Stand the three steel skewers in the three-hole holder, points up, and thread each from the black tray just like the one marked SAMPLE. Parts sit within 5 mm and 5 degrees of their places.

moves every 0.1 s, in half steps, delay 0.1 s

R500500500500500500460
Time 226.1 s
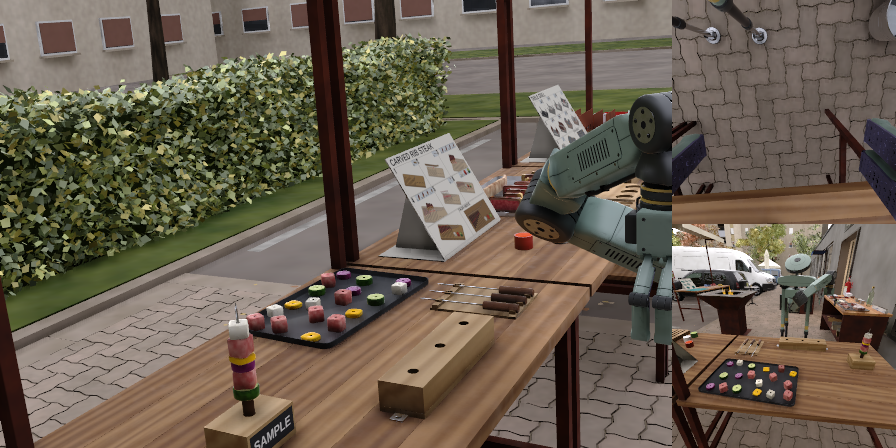C514 R593596481500600500441500419120e579576560

R498502518500510500460e519486527
R492504543500526500460e544474562
R488504573502544500460e557482588
R483506597502558500460
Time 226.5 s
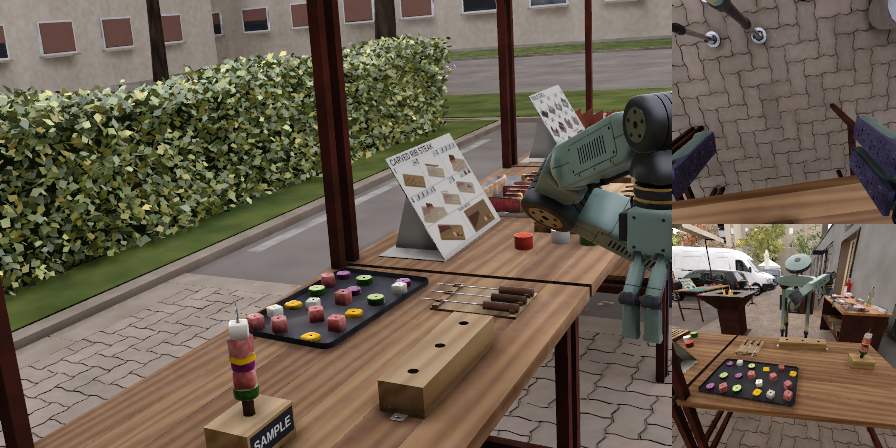C514 R592596489500600500428500430100e586573571

R482506609502566500460
R481506614502570500460
R483506613502570500460e604494597
R481508612504570501461e619486588
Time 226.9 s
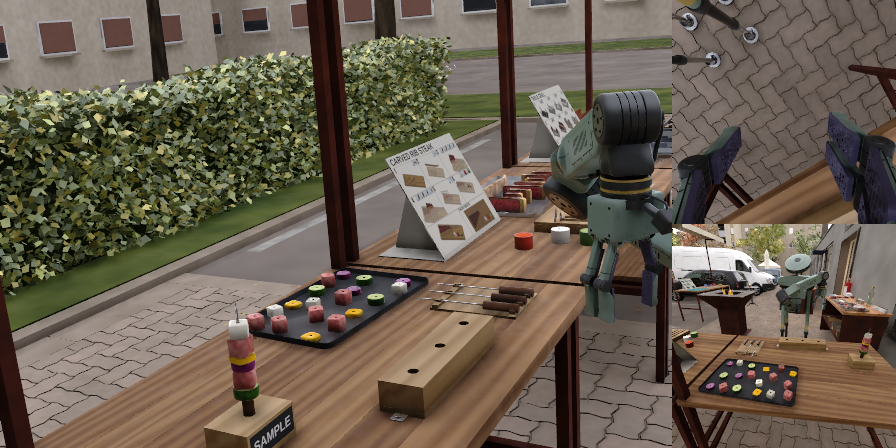C514 R588598512500600501404500472064e603574592

R483510611504568501500e610494571
R481512611504568501500e595510559
R481514612502568500500e590516550
R481518614502568498500e606496538
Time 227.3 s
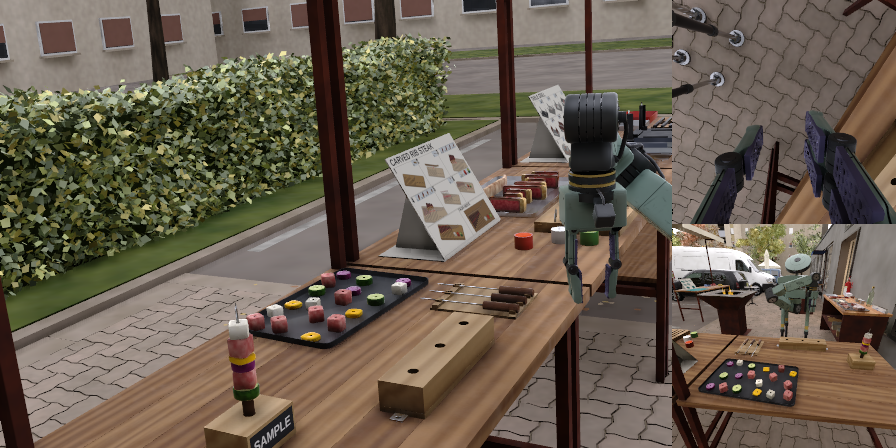C514 R584600532501600503401500515034e619574603

R481518611504566499500e608482524
R482520609504568499500e593488516
R481522611504568501500
R481522612504568501500
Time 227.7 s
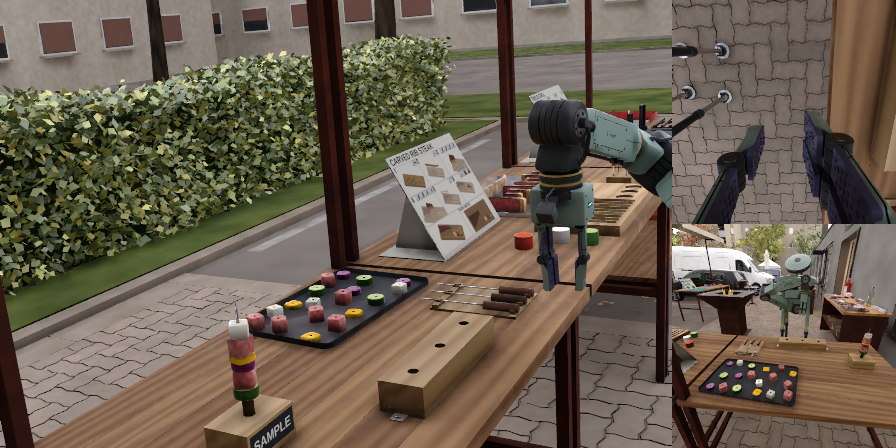C514 R581604555504600503420501560034e640573609

R481522611504568501500
R480524608502566498500
R479528610502568498500
R482530609502566498500
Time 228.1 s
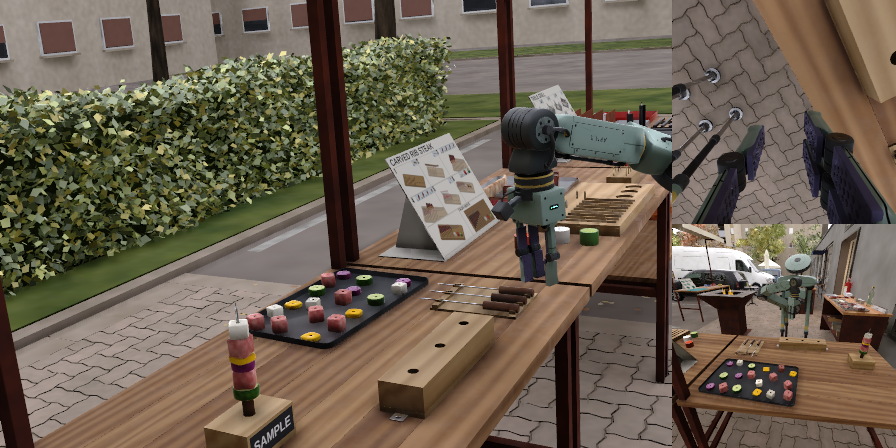C514 R576610581506600501462501593034e653575612

R482532609502566498500
R480532608502566500500
R480534606502564500500
R480534604502564498500
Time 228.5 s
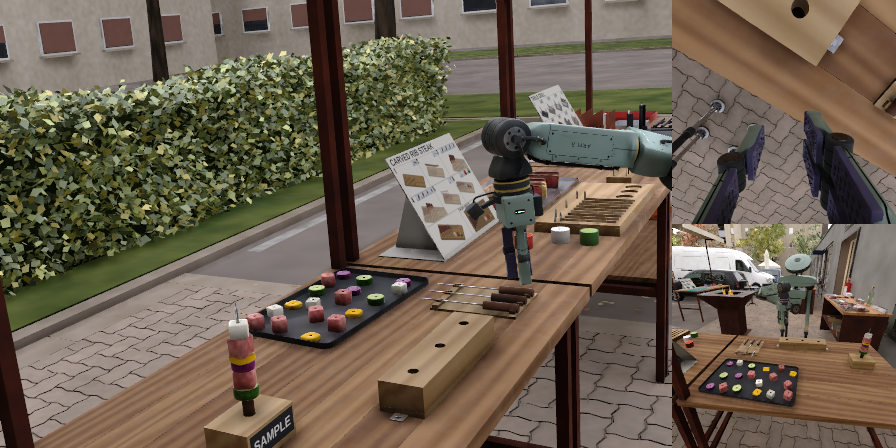C514 R573615600508600498503502600034e655576612

R480538608502560498500
R478538604502550498500
R480538604502538498500
R480540604502526498500
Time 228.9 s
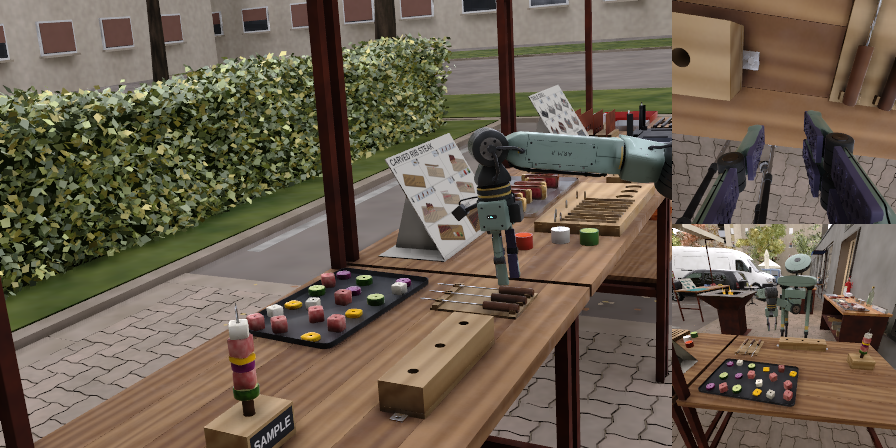C514 R569624625509599495545501589034e651579613

R479542600502514500500
R479540594
R482534576502500500500
R487524553
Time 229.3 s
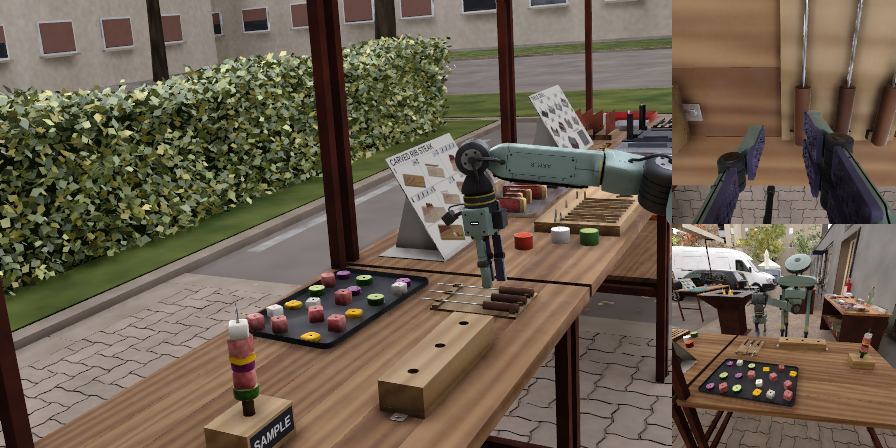C514 R566632645509599494551501586034e643585615

R490514529
R494504511502498500500
R494500501
hold
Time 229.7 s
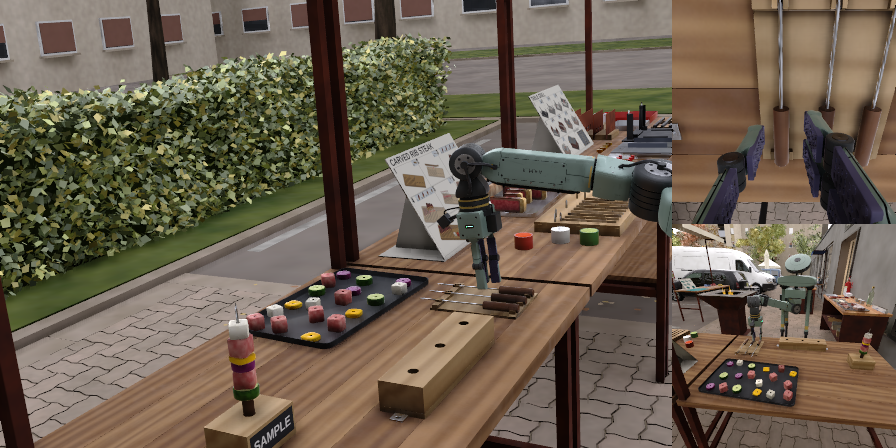C514 R565634649509599494551500586034e641587615

hold
hold
R500520498500498500500
R501538496
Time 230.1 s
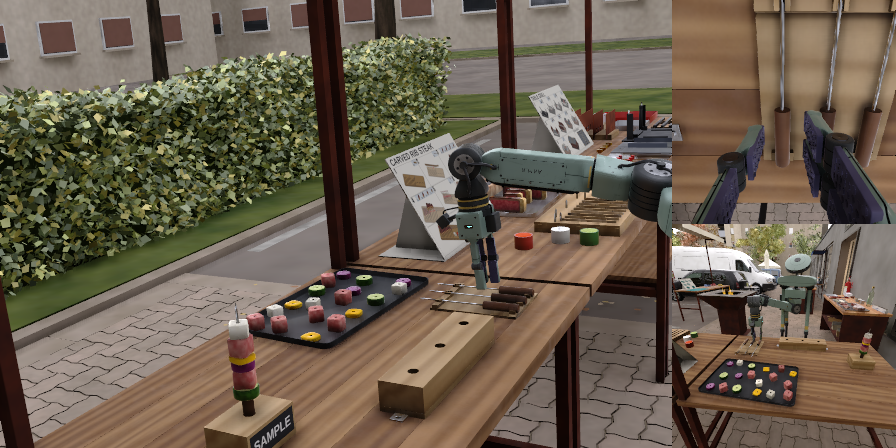C514 R565634649509599495550500586034e640587615

R501550496500498500500
R499548496
R500540500
R500528500
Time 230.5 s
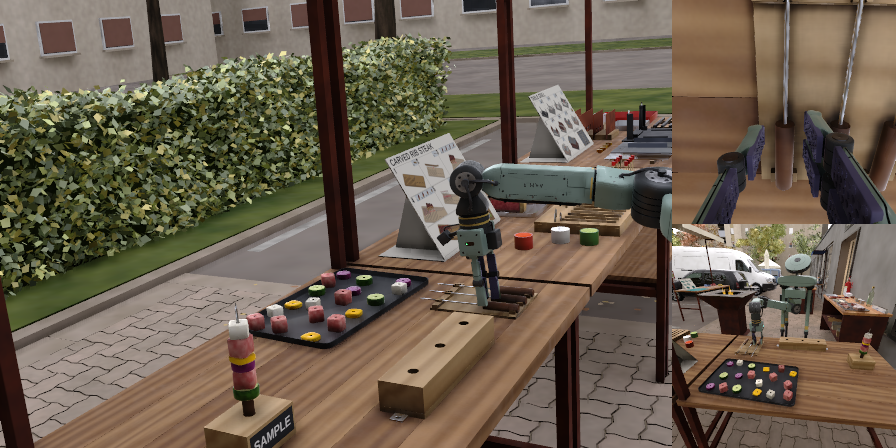C514 R565644648509599495549500587034e642591616

R500514500
hold
hold
R500502500500500500466
hold
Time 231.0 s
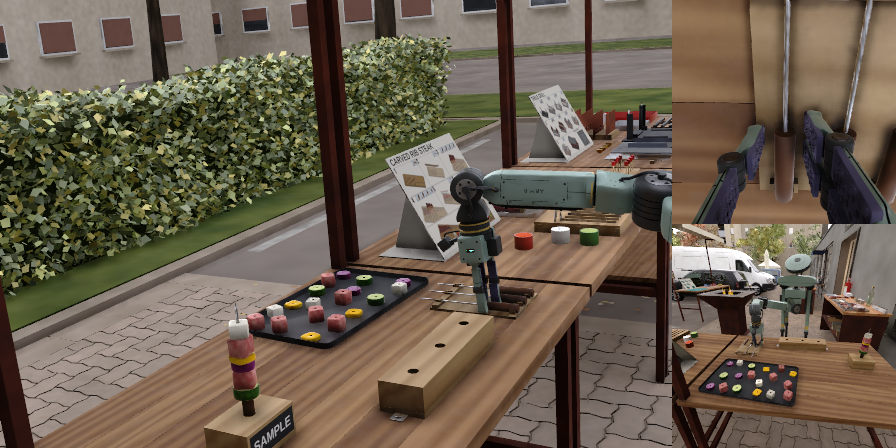C514 R565646648509599495549500587034e642592617

hold
hold
R500500500
hold
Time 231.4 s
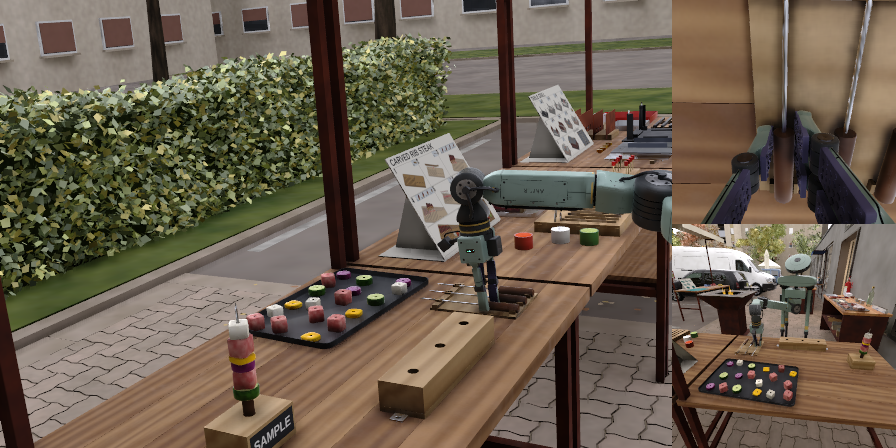C514 R565646648509599495550500587018e643592617

hold
hold
hold
hold
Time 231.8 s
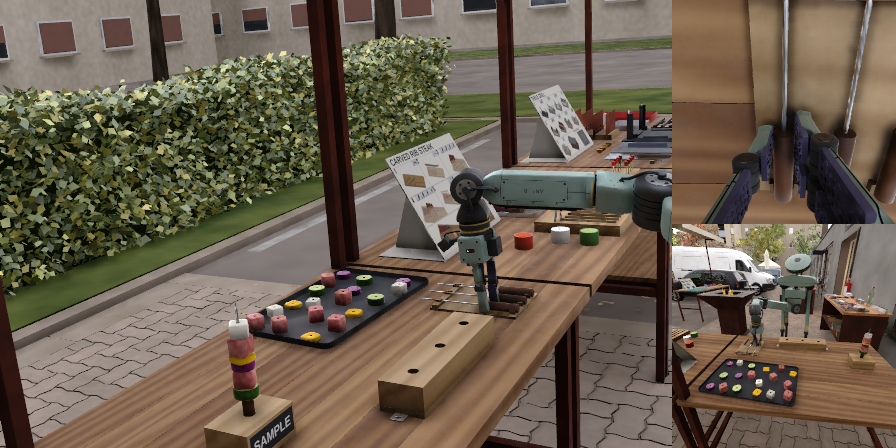C514 R565646648509599495550500587017e642592617

R498472500501496508500
R496444497502492518500
R492418487504490529500
R487414474506488533500
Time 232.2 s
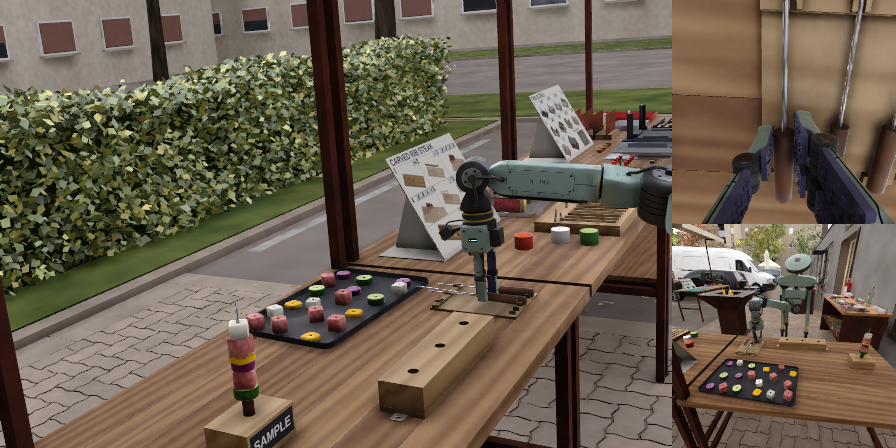C514 R564636647498600497545504589017e648589616

R478424455505488535500
R468442435503486537500
R461460416503486539500
R456472407505486537500
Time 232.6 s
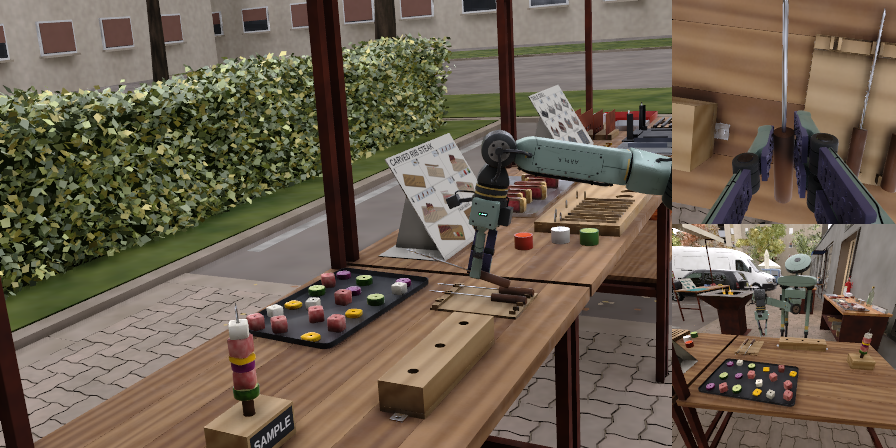C514 R558623635472596500535510593017e660587616

R455476401505488537500
R453478401503486537500
R453480401503486537500
R453480401505486539500
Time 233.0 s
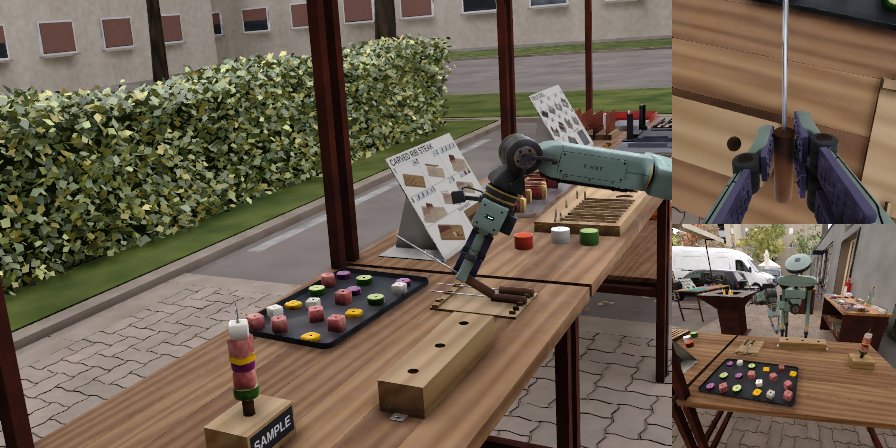C514 R548618614448586500523514596017e667590616

R455482401505486539500e511538508
R456486403505486539500
R456490405503486539500
R458492410505486539500
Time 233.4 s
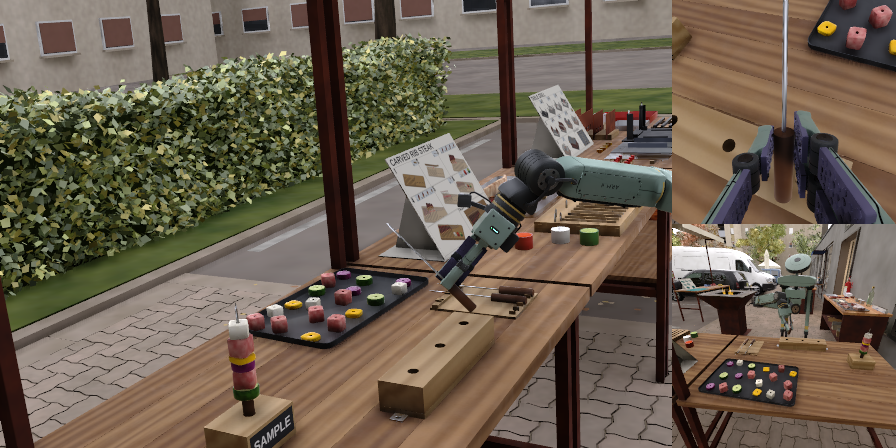C514 R539615594427569497510514599017e668597618

R459496414505486537500
R459498412505486537500
R461500414505486539500
R463500416505486539500
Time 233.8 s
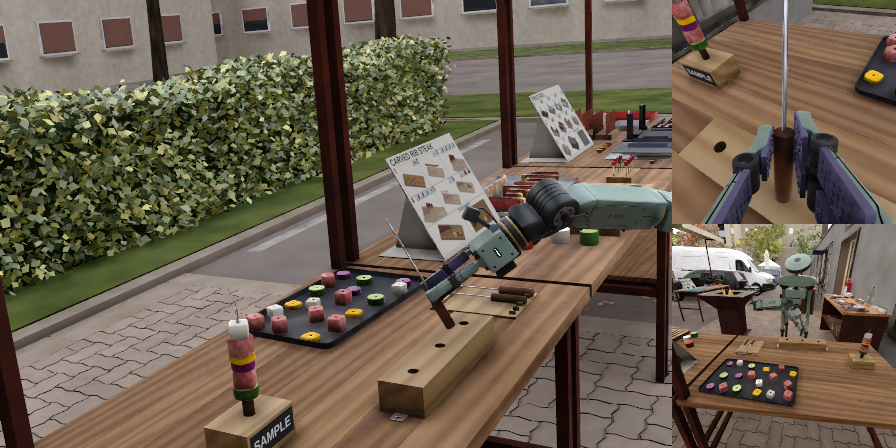C514 R531614576412547492497511599017e664606619

R463500416505486537500
R462500418505486537500
R466504425505488535500
R471508432506488533500
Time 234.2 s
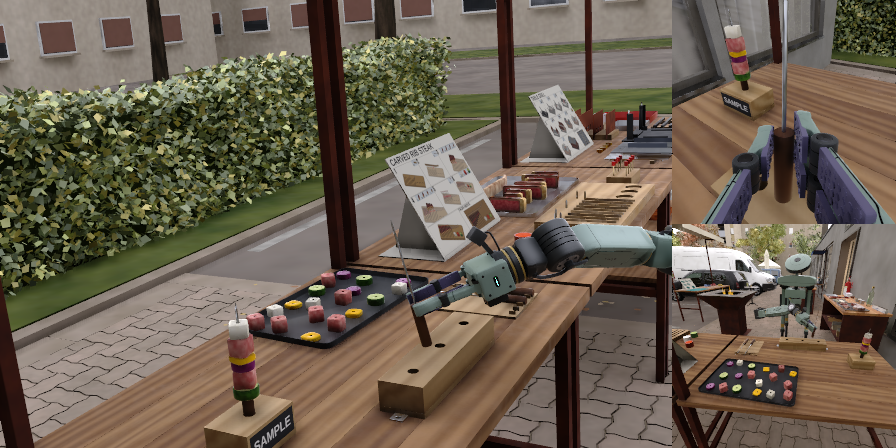C514 R524614561405526485486505599017e656620620

R484518455505492525500e474588480
R492524481502494518500e502566484
R499518496e508538489
R500508500
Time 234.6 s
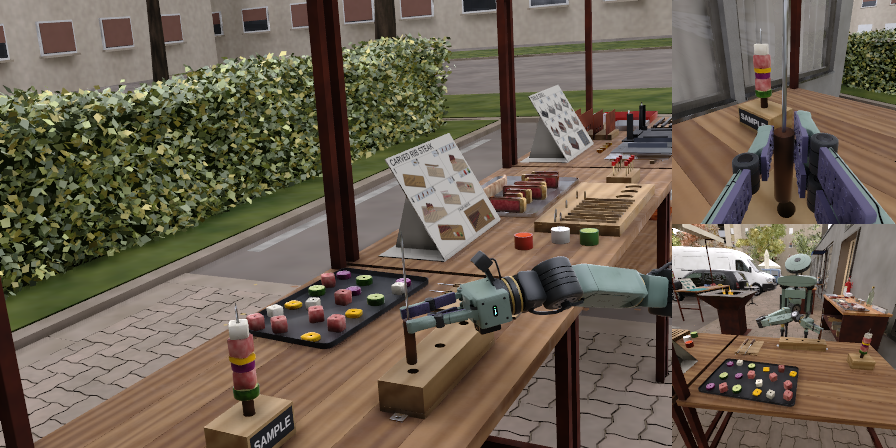C514 R521618553403510480480500598017e651640616

hold
hold
R501506504
R503512506
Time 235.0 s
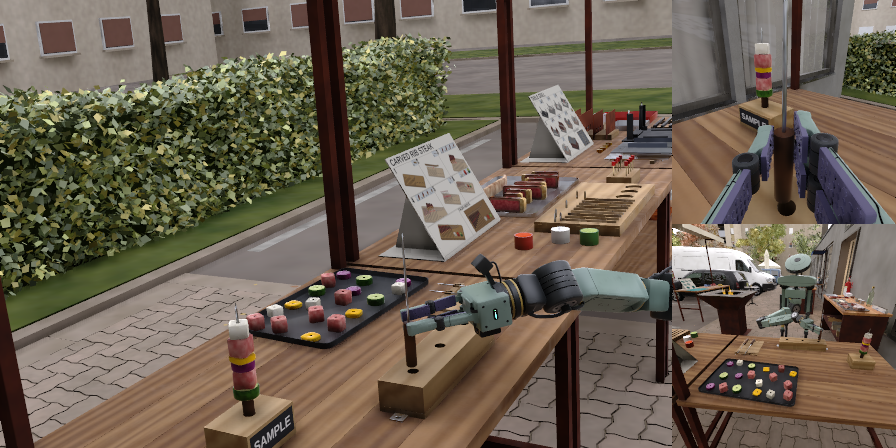C514 R521618553403510480480500598017e651640616

R501516506
R500516502
R500516500
R500514500
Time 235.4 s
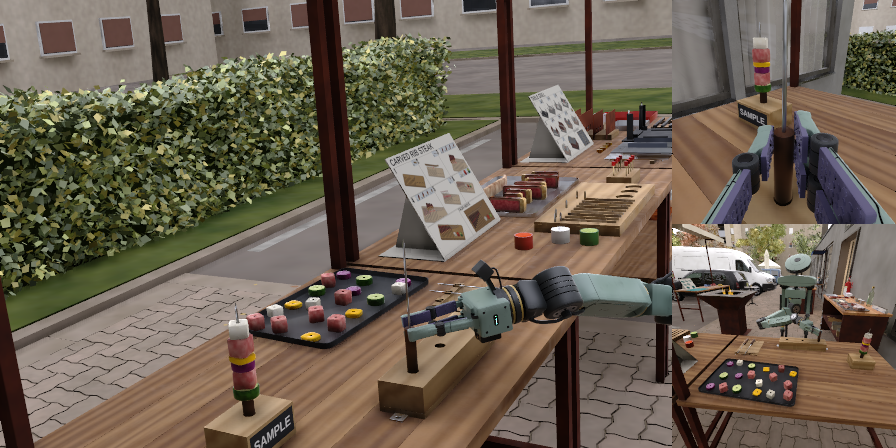C514 R521622554403510480480500598017e652642615

R500510500
hold
hold
hold
R500514500e503522492
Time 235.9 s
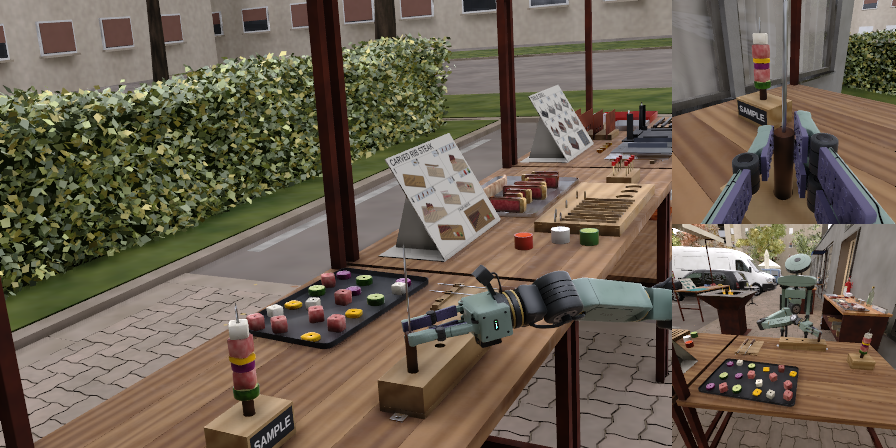C514 R521623554403511480480500598017e653644614

R500528500e507548481
R500538500e508566471
R500538500e510564469
R500532500e508552473
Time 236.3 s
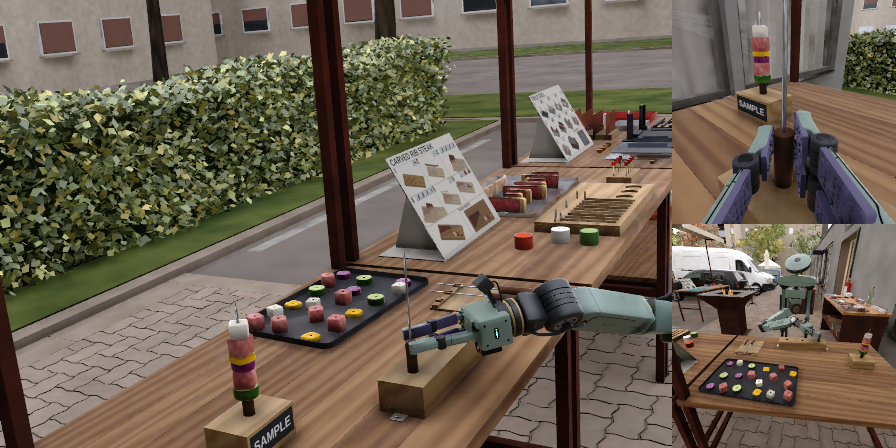C514 R521628554403510480480500598017e654652611

R500524500e507536481
R500512500e503518490
hold
hold
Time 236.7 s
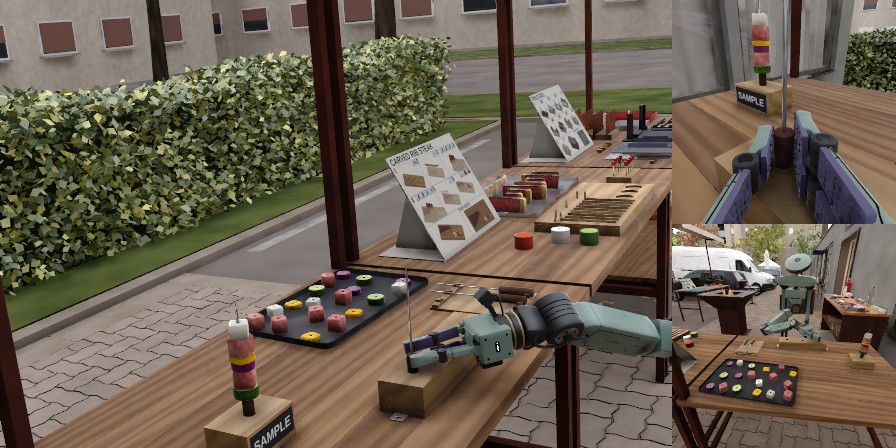C514 R522632554403510480480500598017e655660606

R500504500500500498517
hold
hold
hold
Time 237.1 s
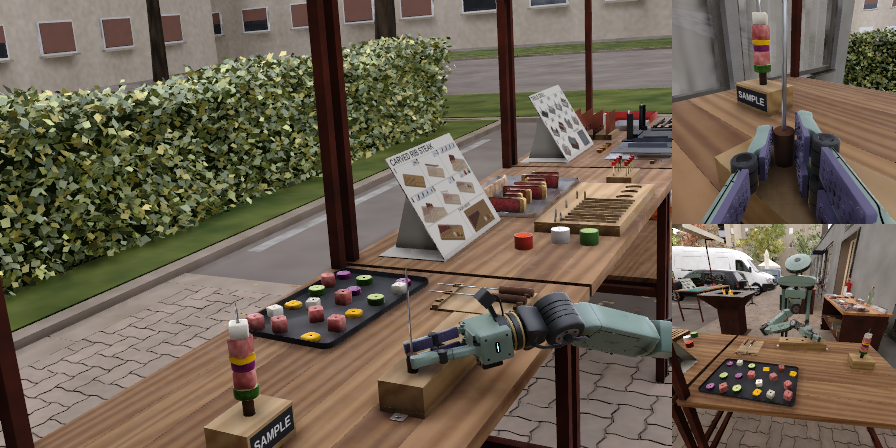C514 R522633554403510480480500598021e655660606

hold
R499502506
R505500507
R527492510499504494500
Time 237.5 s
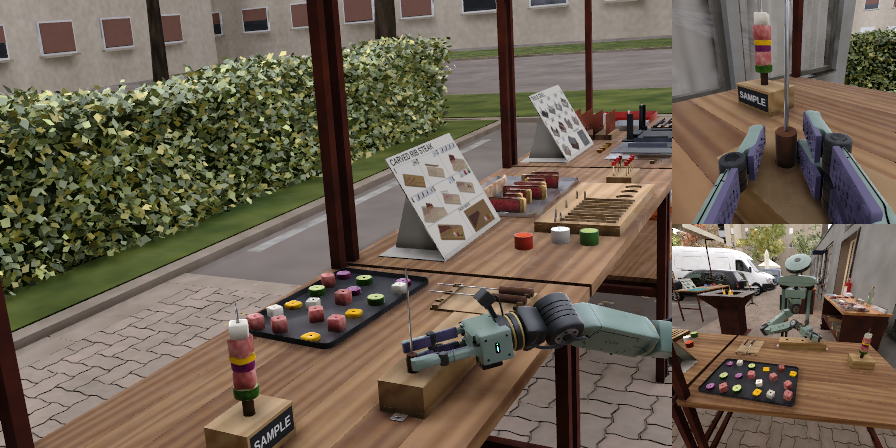C514 R521633554403510479479500598032e655660606

R554482521500506488500
R573472542497508479500e564430533
R572474562496510471500e571398540
R558480580495512465500e569372541
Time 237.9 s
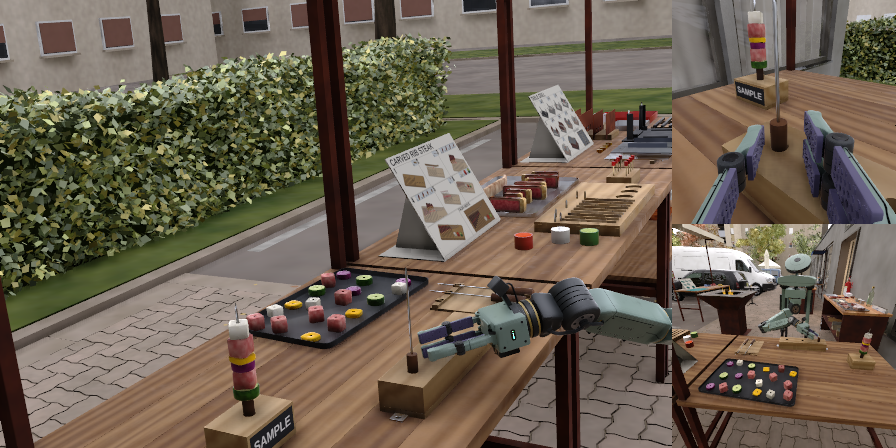C514 R533629560403520483484504599034e667648612

R542486590495514461500e554370533
R535486599493514459500
R534488597493514461500
R534488595493514461500
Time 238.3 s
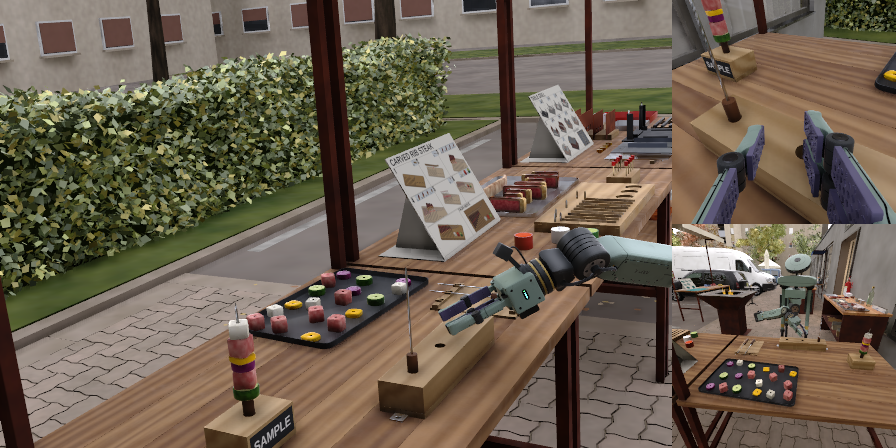C514 R542626579411544491495511599034e677624617

R534490595495514461500
R534492595495514461500
R532498593493514461500
R533504589493514463500
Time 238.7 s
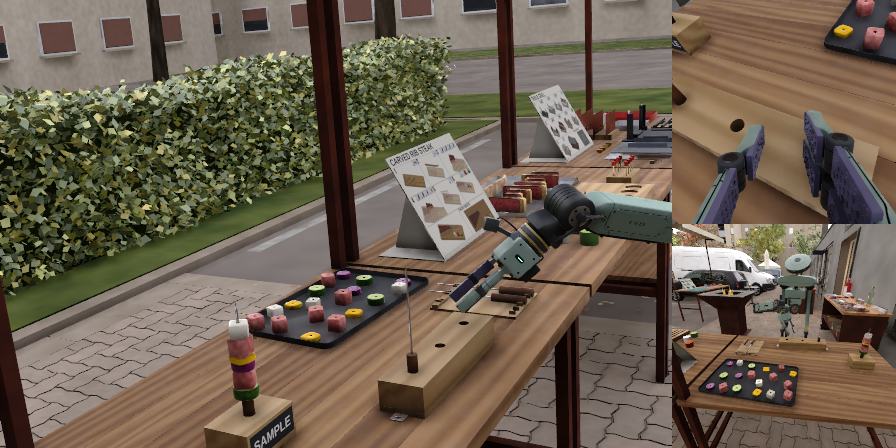C514 R548624596424564496507514599034e679612617

R532506591493514461500
R533510589495514461500
R531512587495514461500
R531516585495516461500
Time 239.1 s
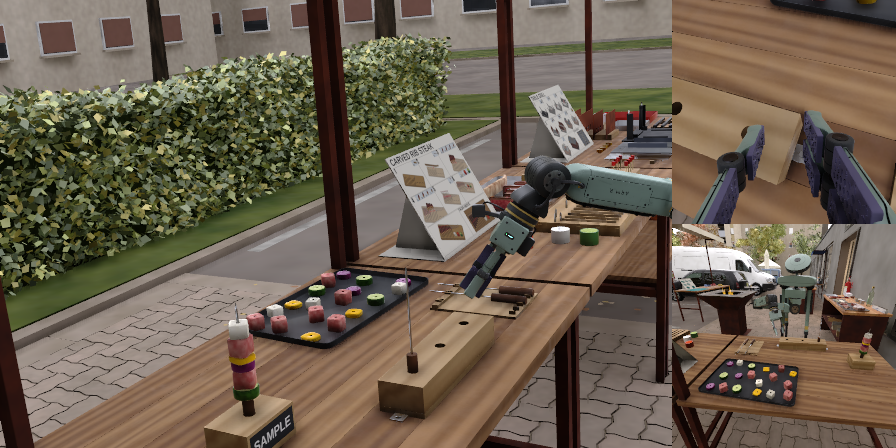C514 R555625615444583499520516597034e676601617

R531516585495516461500
R531518587495514461500
R531518587495514461500
R531516587495514461500
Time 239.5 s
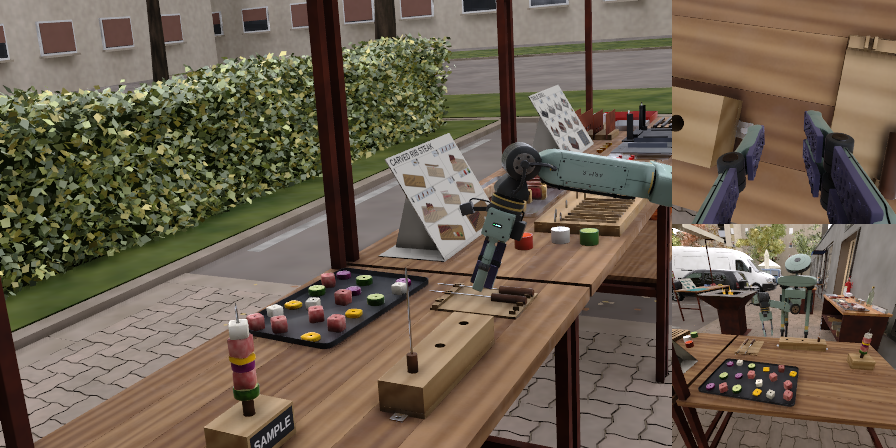C514 R562629635471596498535512593034e664591617

R531516585495514461500
R531516585497514461500
R528516576499512466500
R522512559500510472500
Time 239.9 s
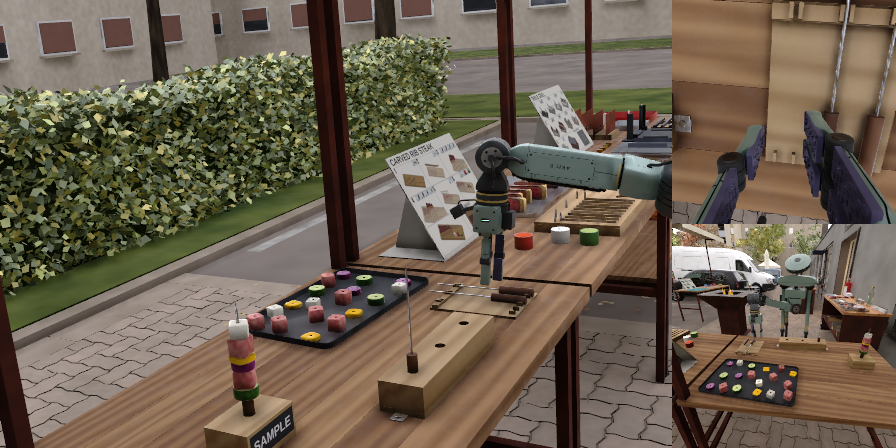C514 R568632652497600496546505588034e648588616

R515510540499508480500
R507506521
hold
hold
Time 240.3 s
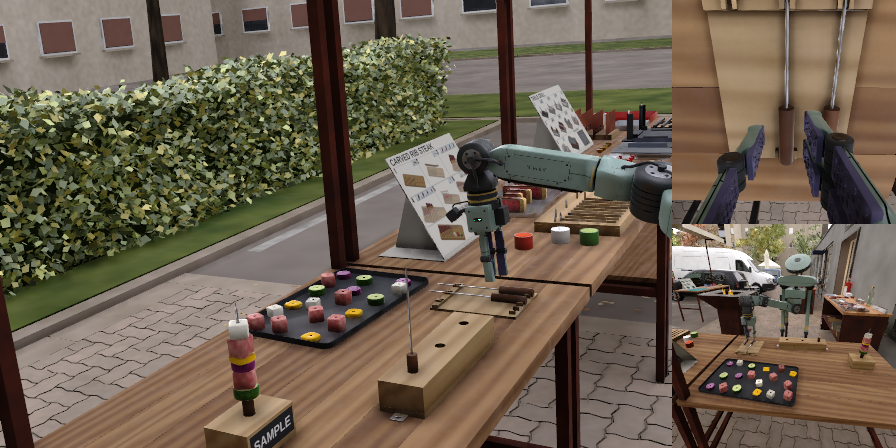C514 R571633659509599494551501586034e641588615

hold
R500520502
R500538502500498500500
R500552500
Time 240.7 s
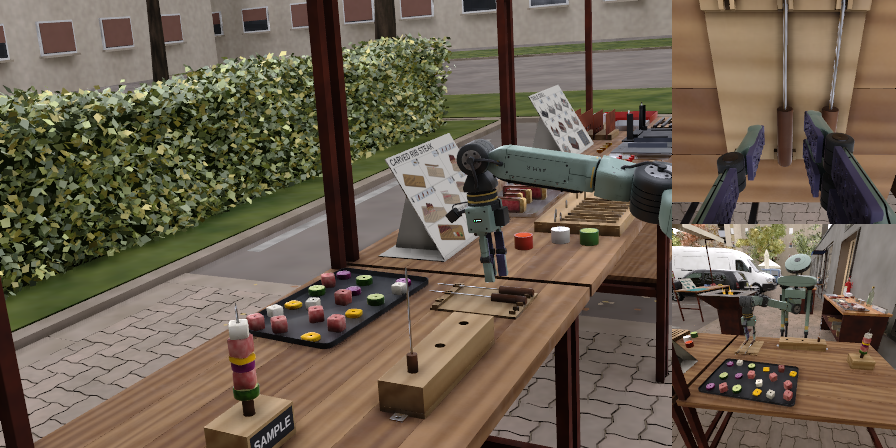C514 R571634659509599494551500586034e641588615

R500550500502498500500
R502540500502498500500
R502526500500498500500
R500512500
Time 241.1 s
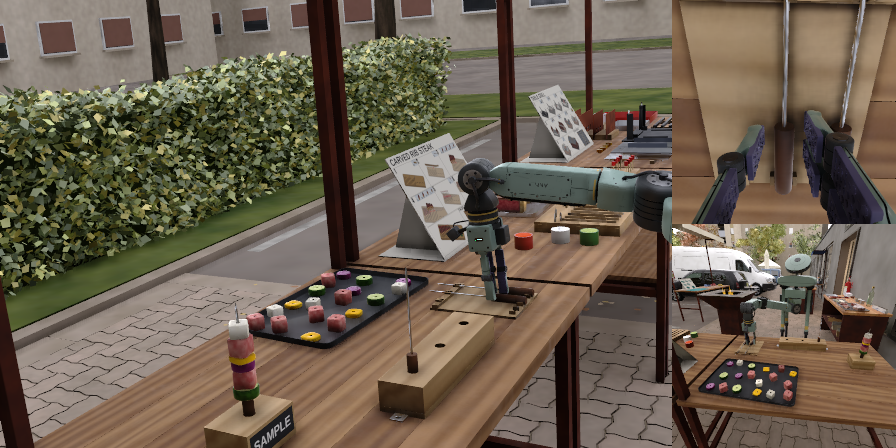C514 R571645659509599495549500587034e644593617

hold
hold
R500502500500500500466
hold
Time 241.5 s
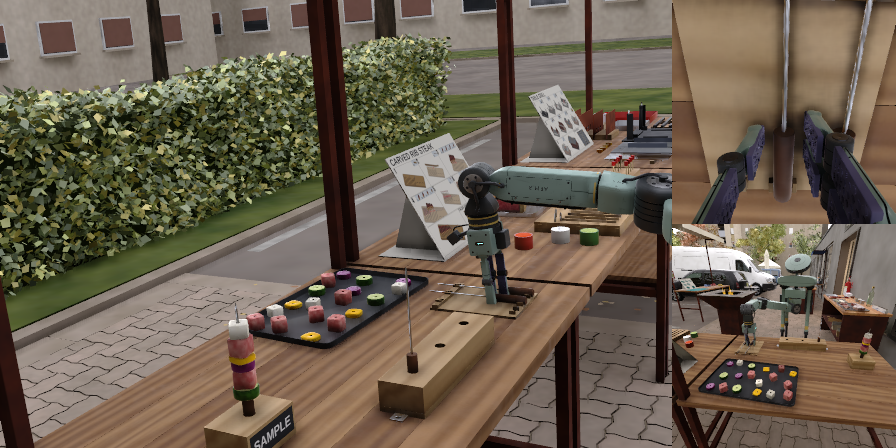C514 R571646659509599495549500587034e643594617

hold
hold
hold
hold
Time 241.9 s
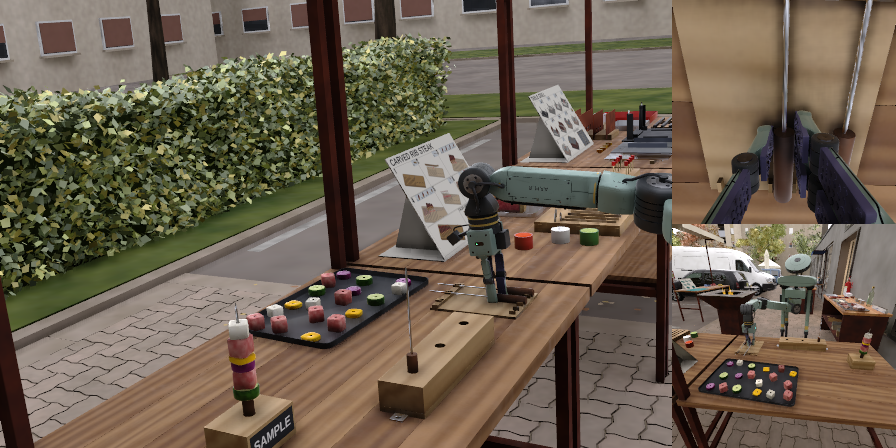C514 R571646659509599495549500587017e643594617

hold
hold
hold
hold
R498474500501498508500
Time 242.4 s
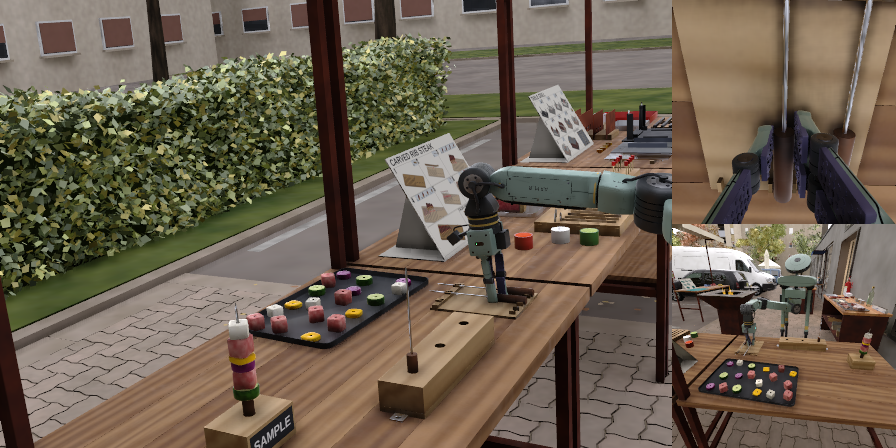C514 R571646659509599495549500587017e643594617

R496444497502494518500
R494420487505490527500
R489414476506488533500
R481424461505486537500
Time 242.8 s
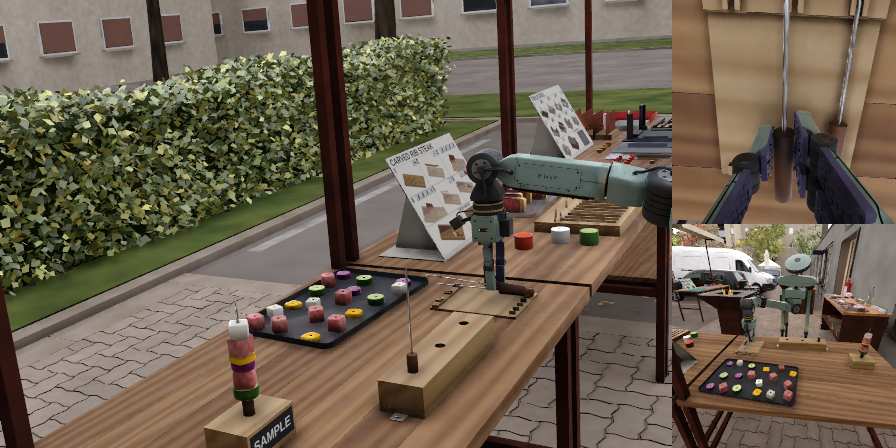C514 R570634657495600498544504590017e653589617

R475442446505486537500
R467458429505486539500
R464466419505488539500
R463474414503486539500e556536501
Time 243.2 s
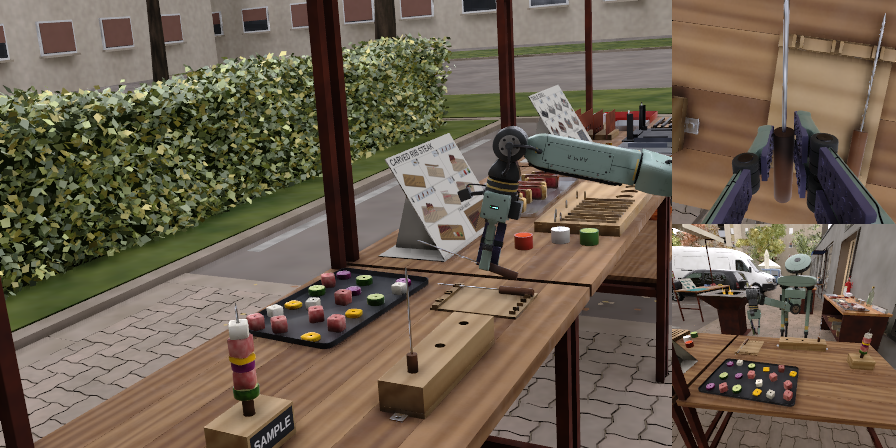C514 R564623645469595501533510594017e667589616

R461478414503486539500e546542502
R461480414503486539500e540542501
R461480416505486537500e536544501
R462484418505486537500
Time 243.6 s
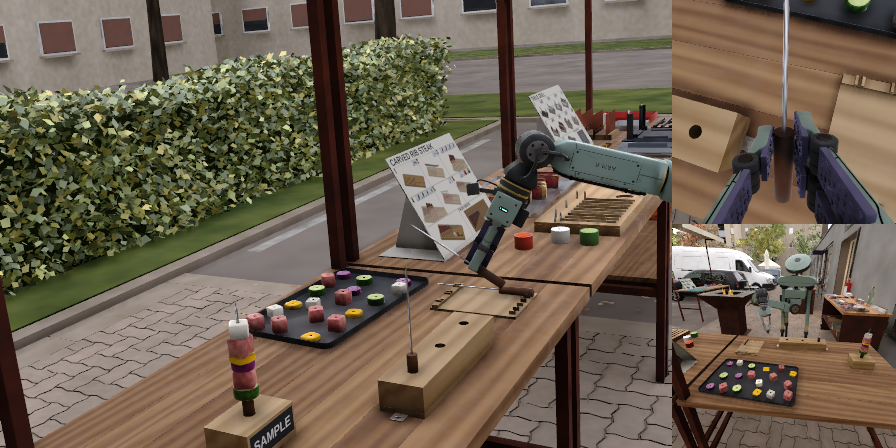C514 R558618630448585500523514596017e674595616

R462488418505486537500
R466490421503486539500
R466490421505486539500
R466494425505486539500
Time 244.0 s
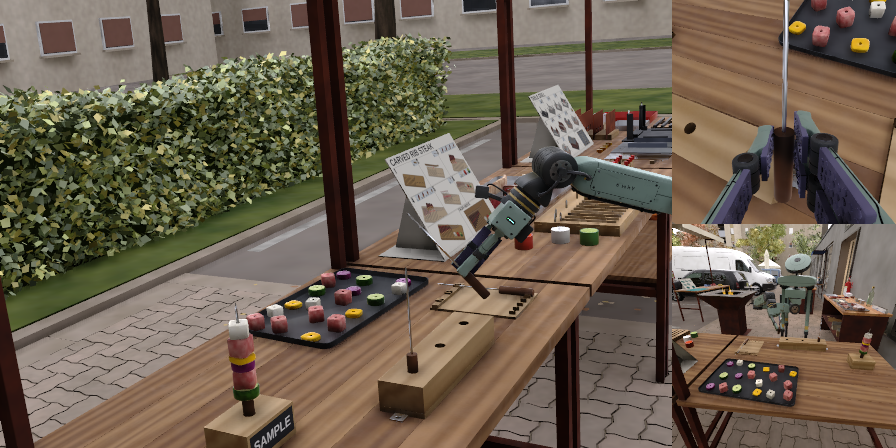C514 R549615611425566496508514599017e680608616

R467496427505486537500
R469498429503486537500
R469498427505486537500
R469500427505486537500
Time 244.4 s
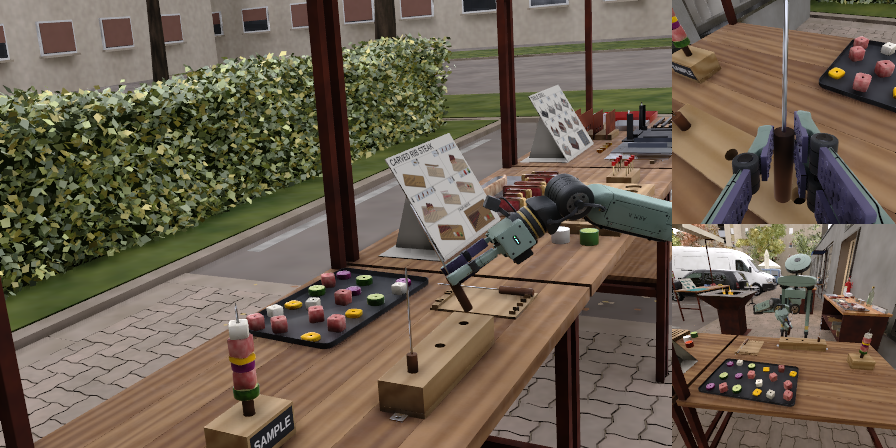C514 R543614598412547492496511599017e680618616

R471500428505486539500
R473504432505486537500
R477508443506488533500
R485518464505492525500
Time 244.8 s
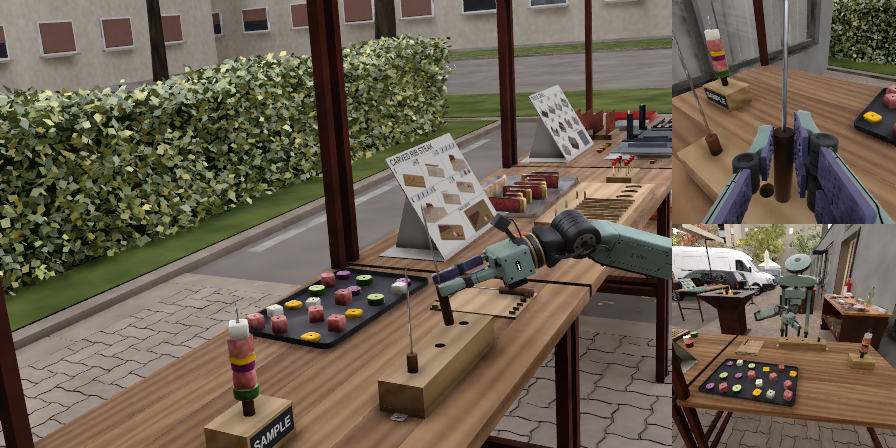C514 R537614582404521483484503599017e676638614

R492526481502494518500
R499518496
hold
hold
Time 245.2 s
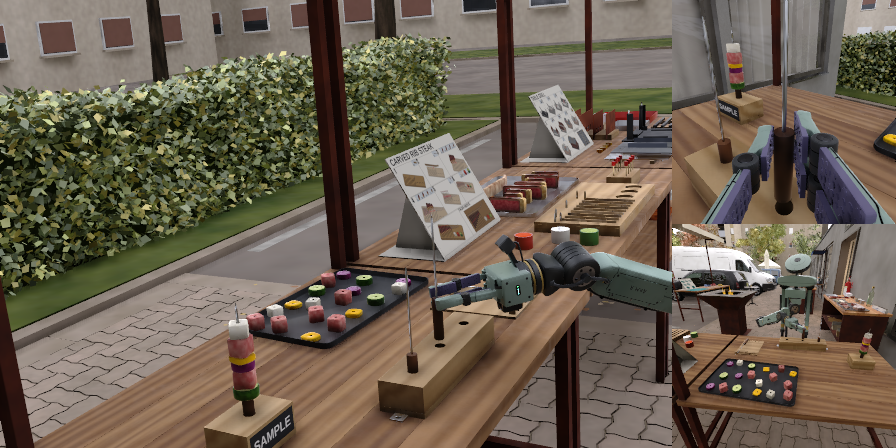C514 R535618578403510480480500598017e676646611

R500510500
R500520500
R500526500
R502530502
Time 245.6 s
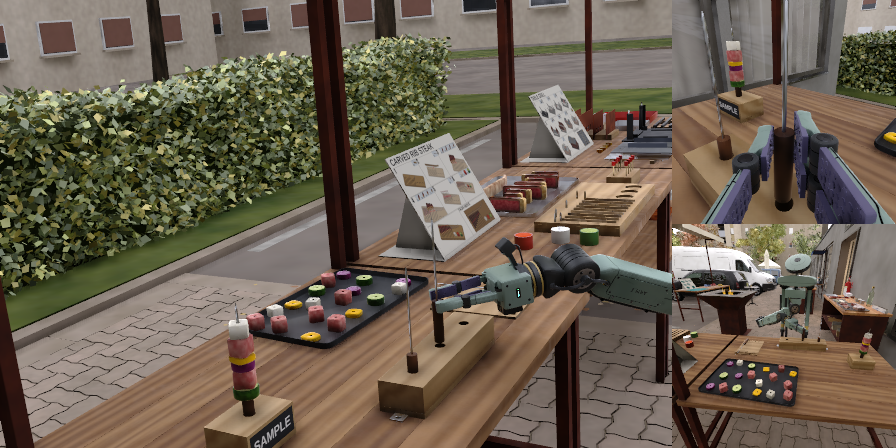C514 R535620578403510480480500598017e676647610

R502540502
R500550500
R498548500e512518487
R500536500
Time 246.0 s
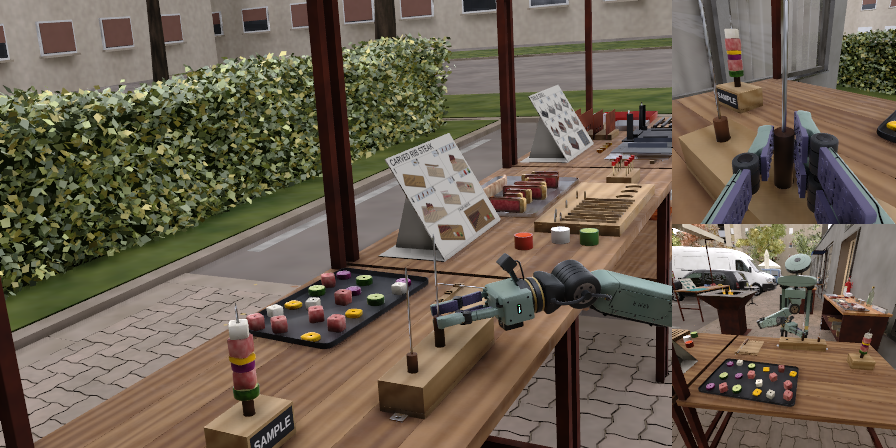C514 R536629578403510480480500598017e679653607

R500520500
hold
hold
R500502500500500500517
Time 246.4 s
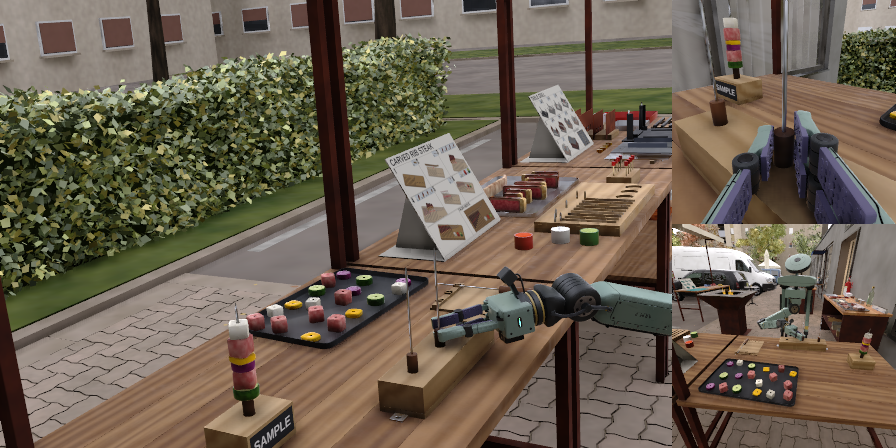C514 R536632578403510480480500598017e680654606

hold
hold
hold
hold
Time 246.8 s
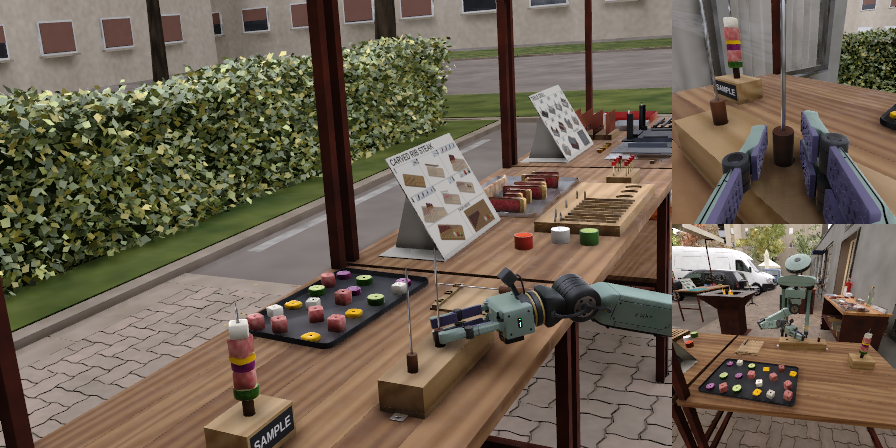C514 R536633578403510480480500598033e680654606

hold
R514494504501500496500
R539486509499502492500
R561476524498506486500
